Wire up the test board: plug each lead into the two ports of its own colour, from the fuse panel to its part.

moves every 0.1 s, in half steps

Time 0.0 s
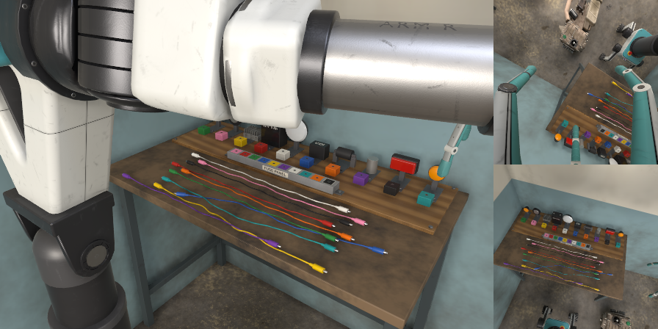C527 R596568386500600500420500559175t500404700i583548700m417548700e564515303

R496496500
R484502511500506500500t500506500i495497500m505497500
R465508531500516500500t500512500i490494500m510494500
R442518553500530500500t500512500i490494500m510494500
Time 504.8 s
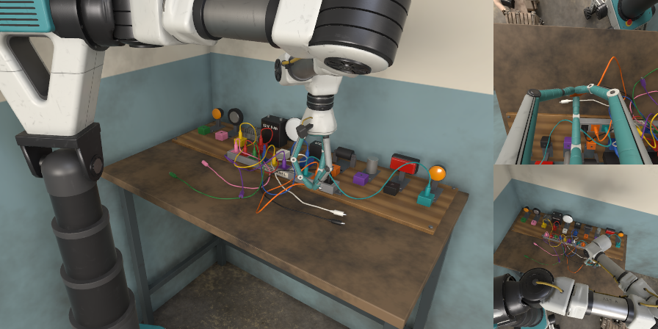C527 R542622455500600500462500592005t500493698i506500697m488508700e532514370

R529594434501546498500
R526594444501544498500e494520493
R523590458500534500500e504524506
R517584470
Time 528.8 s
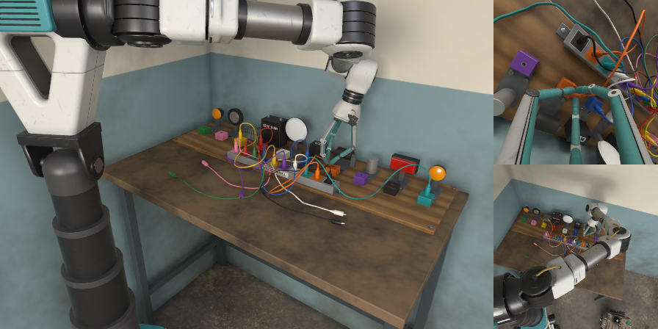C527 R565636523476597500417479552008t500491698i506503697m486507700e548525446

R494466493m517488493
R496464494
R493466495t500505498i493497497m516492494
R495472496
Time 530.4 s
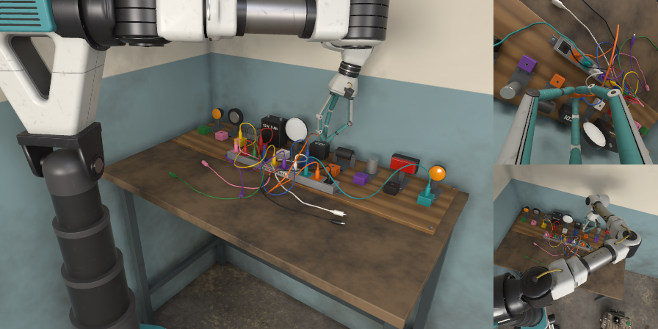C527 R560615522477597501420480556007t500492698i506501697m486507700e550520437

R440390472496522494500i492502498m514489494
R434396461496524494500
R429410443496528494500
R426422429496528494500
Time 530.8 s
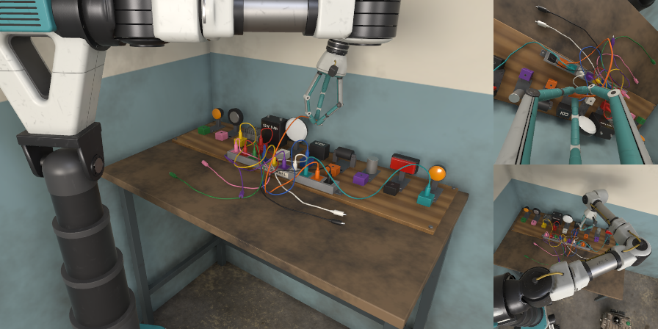C527 R552601518480598502426484565008t500492698i506502697m485507700e551516425

R427442412496530494500i494498497m516493494
R432462401496530494500t500505498i493497497m517492494e487492394
R442484392496530494500t500507498i491497497m518490493e480496389
R452502384495528496500t500505498i493500498m514490494e475498387
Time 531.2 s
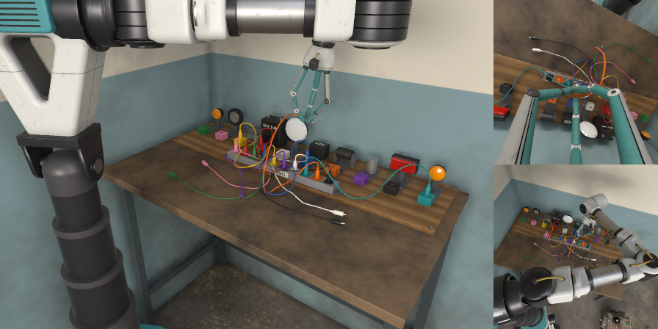C527 R541594501485599503438488578007t500492697i506501697m487508700e549514409

R465520380495526496500i492500498e469496391
R475532380495526496500e463494393
R485544384495524496500t500504499i492500498m513489495e460494396
R493552386496524494500
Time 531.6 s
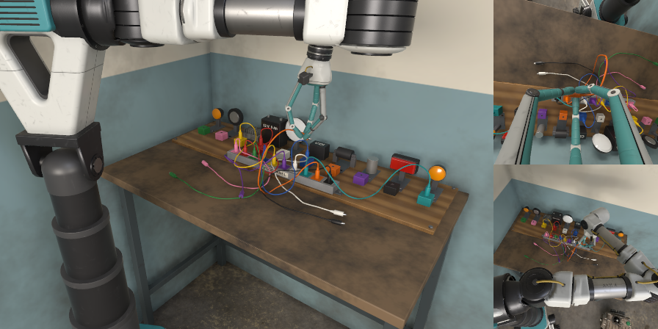C527 R538599483488599503450491586007t500491698i506501697m486507700e544514391

R502560390496524494500
R509566393496524494500
R515570400496524494500t500505498i492501497m514490494
R520574404496522494500e462484438
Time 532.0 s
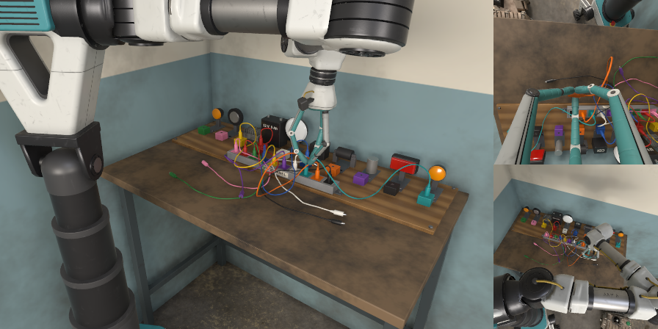C527 R540610466492600502461495592007t500491697i506501697m486507700e537511378

R524578408496522494500e467492451
R529582412498524495500e471498461
R533586418497526492500e480498472
R535590424497528492500e487502484
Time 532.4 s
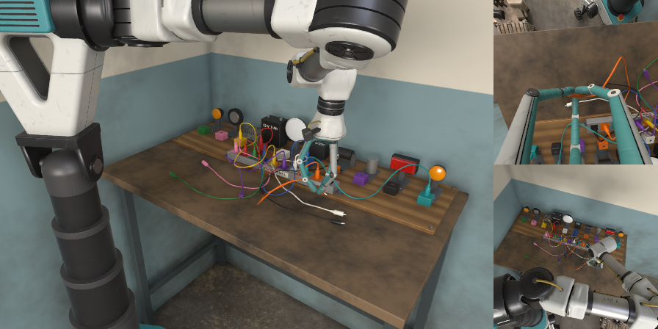C527 R544621454495600502472497596007t500492697i506501697m486507700e532510370

R533594434497528492500e497510497
R532596442497528492500e506512507
R526592455496520494500e514516517
R521584467i492502498m514489494e518522523
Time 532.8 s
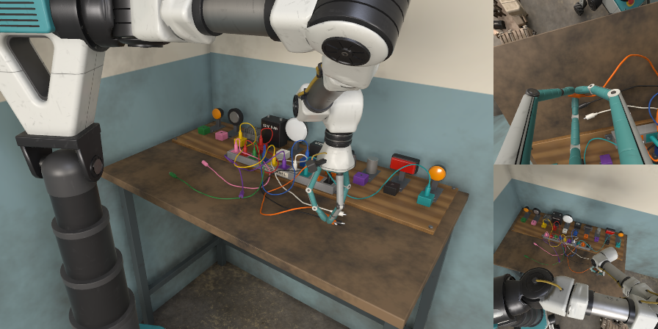C527 R550638443499600500487500599007t500492697i506501697m486507700e532511370

R512570481
R507556490501502498500t500503499i494501498m511492495
R502534496t500501500i498500500m504498499
Rt500499500i501500500m500501500
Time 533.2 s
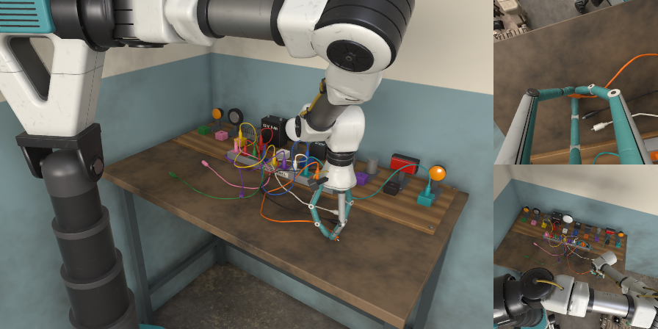C527 R552647441499600500488500599009t500491697i506502697m484507701e534514373

Rt500498500i502500500m500501500
Rt500498500i502501500m499501500
Rt500497500i502502500m499501499
Rt500494500i506505500m496502499
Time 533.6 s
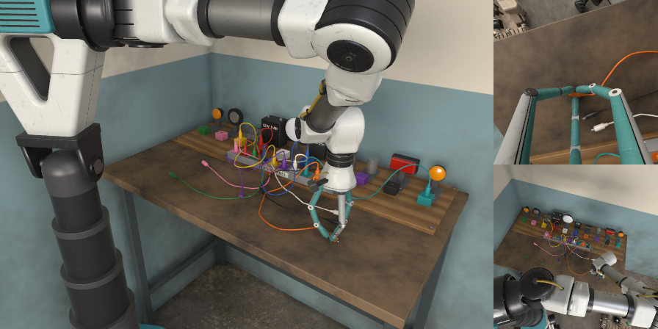C527 R552648442500600500488500599014t500488697i508503697m483509700e534514374

Rt500492501i509506501m497502499
Rt500493502i508506502
Ri505504502m500501500
Rt500498501
R497494501t500499500m501500500
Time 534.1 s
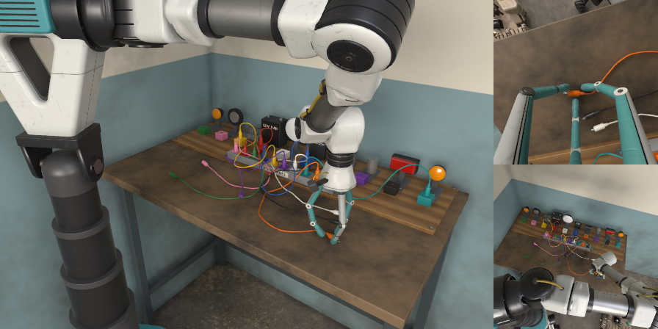C527 R552648442500600500488500599029t500480699i518510699m481511700e534514374

R497486501t500501500i499500500m503499500
R494468504t500504499i495498499m506497498
R493452506498498499500t500501500i499500500m502499500
R489450510493488497500
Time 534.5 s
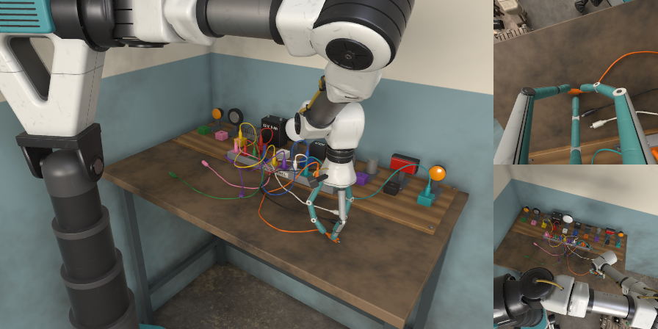C527 R551644442500600500488500599022t500482699i515509699m485509699e533513372

R487460514487478494500m498501501e512494518
R488474517483468495500
R488482519481464494500
R488486519480462491500
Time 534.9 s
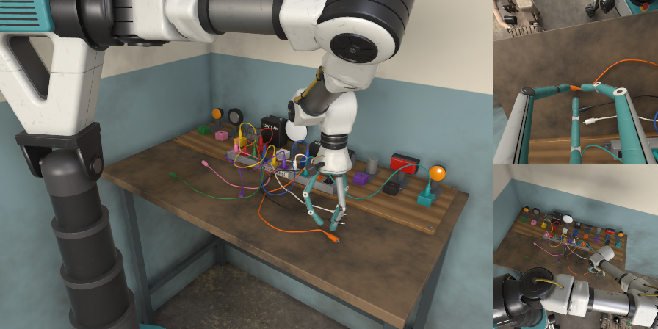C527 R550639443503600493474508596025t500481699i516510699m483510700e535511376

R482488521480462491500
R482490523480462491500
R482492523480462491500
R479496524480462491500
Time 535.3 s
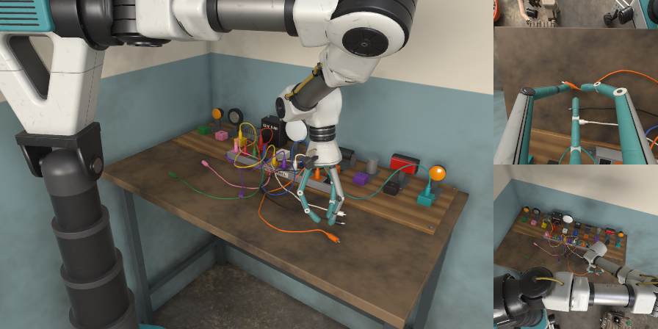C527 R549638446509598484458518589025t500481699i516510699m483510700e540511384

R479498524480464491500
R483500519485472494500
hold
hold
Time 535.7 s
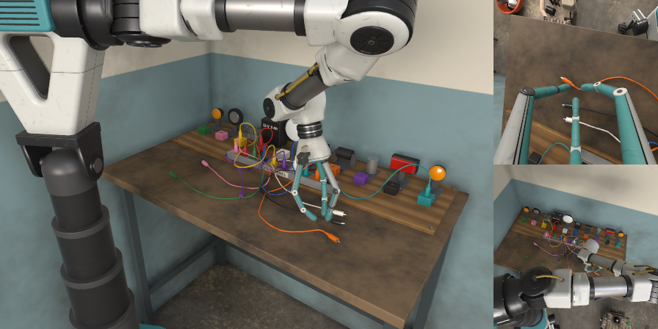C527 R546637449517596477443529577025t500481699i516510699m483510700e544512393

hold
hold
R509508489498502499500m501500500e499506497
R520520478496504498500t500510497i488493496m513492495
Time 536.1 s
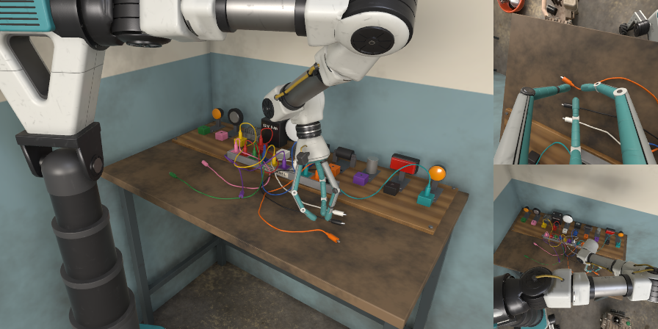C527 R547638449517596477442529576025t500481699i516510699m483510700e544513393

R526530470495504496500t500502500i499499500m502499500
R526534470495504496500t500506499i493496498m508495498
R519534476t500518493i478487490m522487490
R514530482t500502499i497498499m504498499
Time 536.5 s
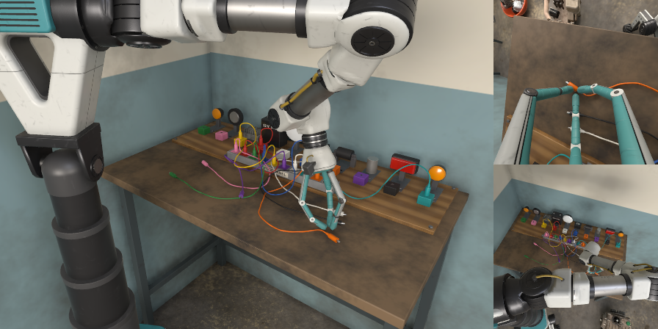C527 R551643444518595474445532577000t500492696i505503695m496502696e545513394

R507524490t500493503i508505504m491506504
R502518494t500492504e507496520
R499516497t500496502
R498514499
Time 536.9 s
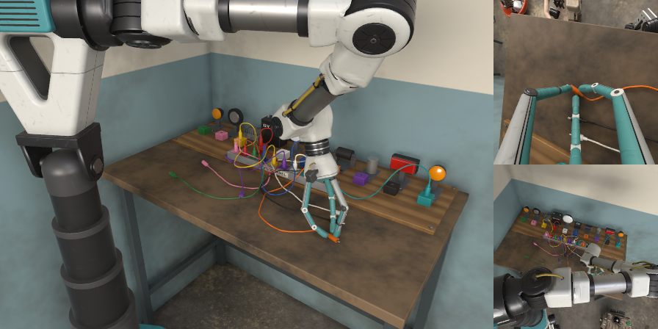C527 R552646443518595474445532577016t500485699i512507699m488507699e546513397

R501510498
R502506494
R507506490
R507506488
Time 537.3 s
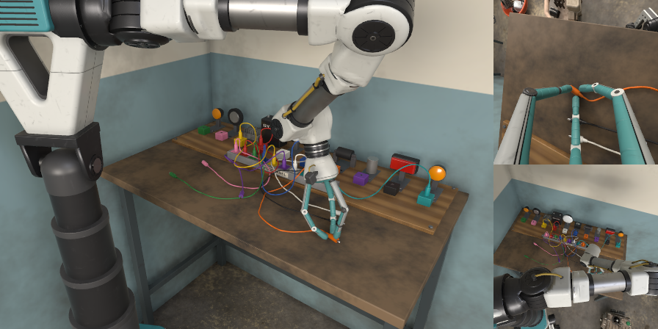C527 R552647443519595473445533577017t500485699i513507699m487508700e546513398

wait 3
R499504497
Rt500500501
hold
R499504497500500500500t500499501i498499500m503498500
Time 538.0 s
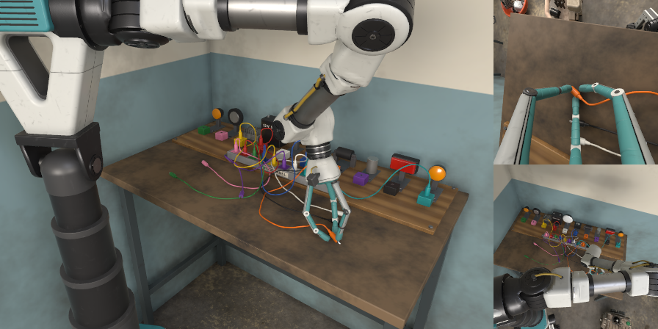C527 R553648441519595473445533577017t500485699i513507699m487508700e546513397

R499504497496500498500i496498500m505497500
R501504498493500495500i496498500
R502504496493500495500t500503499i497498499m504498498
R502504496494500498500t500507498i493496497m508495496
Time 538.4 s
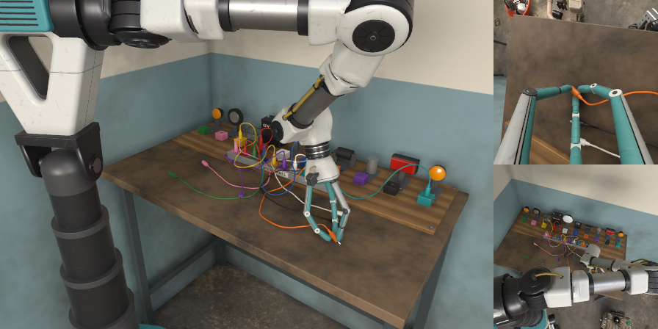C527 R553648441520594472445535576013t500485699i510506700m489506700e546514399

hold
R500500496i493496497m508494497
R499486497t500506499i492495497m509493496
R497468501t500507498i491494496m511492495
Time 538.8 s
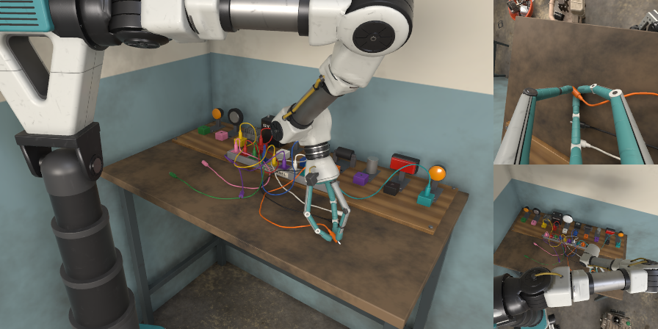C527 R554648441521593470446537575011t500487698i509506699m490507699e547514399

R495446502t500508498i490493496m512491495
R493434506t500509497i488494495m513492495
R494444504t500510496i487493494m514492494
Rt500511496i485493494m515492494
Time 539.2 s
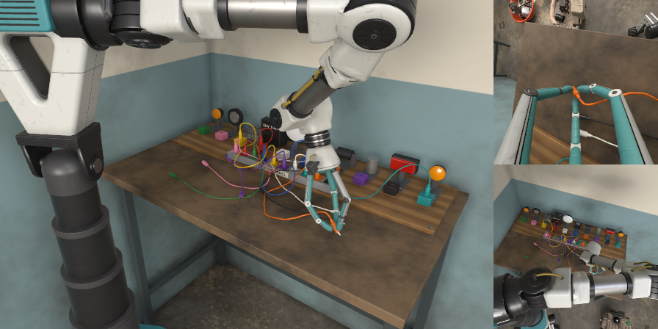C527 R553640442521593470446536576009t500488698i509504698m491505699e545511394

R496484500
Rm515491494
hold
hold
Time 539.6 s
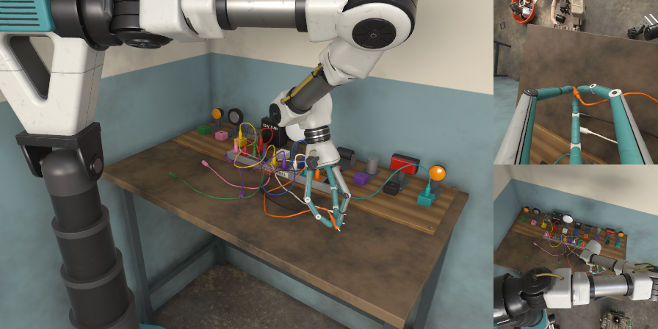C527 R553638442521593470446537576008t500488698i508505698m491505699e544511393

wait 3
R499500502
hold
hold
R498498499
hold
hold
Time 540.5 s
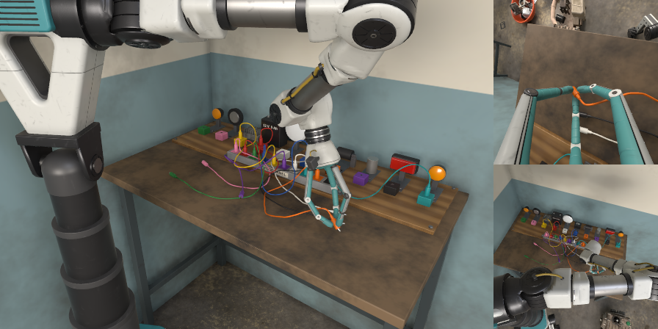C527 R553638442521593470446537576008t500488698i508505698m491505699e544511394

R493470506t500517494i478487489m523487489
R487442516502502501500t500521491i472484485m529483485e489496471
R476414535507502503500t500522491e483492458
R465400555514504508500i472484485m529483485e481496457
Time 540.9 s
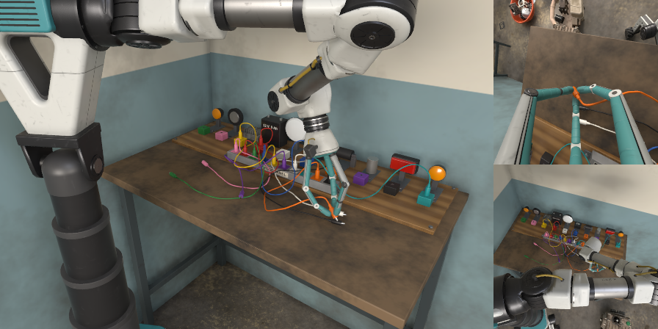C527 R552632444520594471446535576007t500489697i508505698m492505698e543510390

R458398573519506511500t500520492e485502470
R455402589521506511500
R457412604521506511500
R462418612521506511500
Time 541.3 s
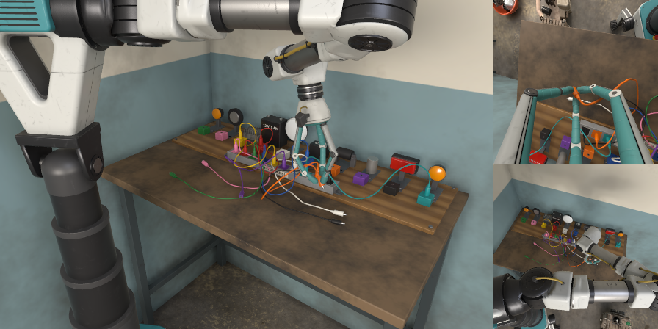C527 R545617457514597481447524581007t500489697i508505698m492505698e542510387

R467426621520506513500
R477432625520506513500e522522551
R488440630522506514500
R499448633522506514500
